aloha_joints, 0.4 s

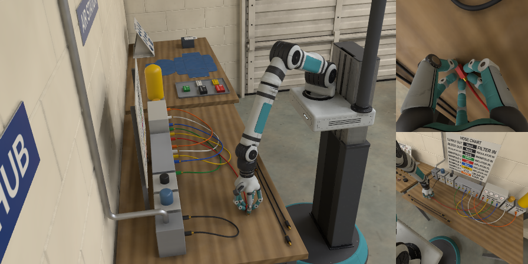R joints -39 55 95 14 26 120, 490 385 17, 1 14 -99, -5 -99 -14, 28, tips 0 -28 145, 18 -6 143, 11 16 144, -11 15 143, -18 -6 143. Torso joints 774. Base. Camera 805 1659 1118, -9 -87 -49, -99 13 -5
[-0.683, 0.952, 1.652, 0.237, 0.452, 2.096, 0.18, 0.000, -0.028, 0.145, 0.018, -0.006, 0.143, 0.011, 0.016, 0.144, -0.011, 0.015, 0.143, -0.018, -0.006, 0.143, 0.774, 0.000, 0.000, 0.000]

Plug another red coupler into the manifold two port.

[-0.664, 0.943, 1.683, 0.361, 0.418, 1.954, 0.07, 0.000, -0.022, 0.143, 0.014, -0.005, 0.141, 0.009, 0.012, 0.142, -0.009, 0.011, 0.142, -0.014, -0.005, 0.142, 0.774, 0.000, 0.000, 0.000]
